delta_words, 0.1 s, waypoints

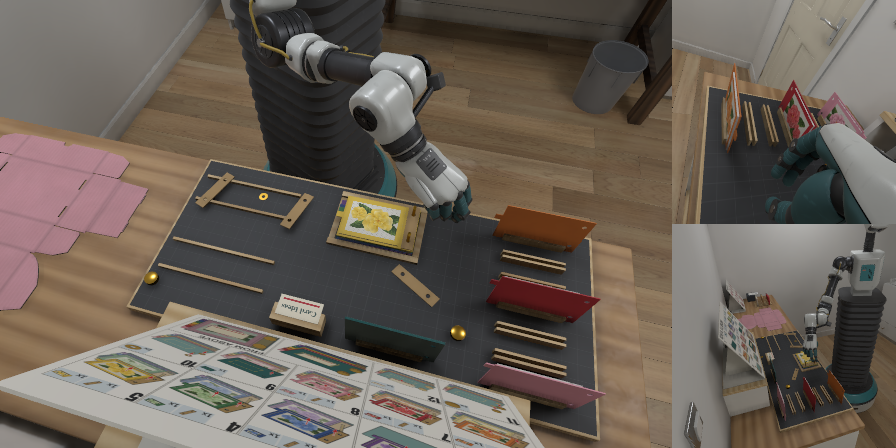R 175 606 418, 22 98 3, 66 -12 -74, 18, tips 15 31 125, 24 63 125, 6 64 125, -10 40 66, -22 39 60. Base. Camera 725, -2 85 53, 100 3 0

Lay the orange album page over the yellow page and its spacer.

R right 24 up 7 away 2 tipaway 3 cw 13 tipright 6 close 1t500500500i500499500m500500500r500500500l501501499 B500500500
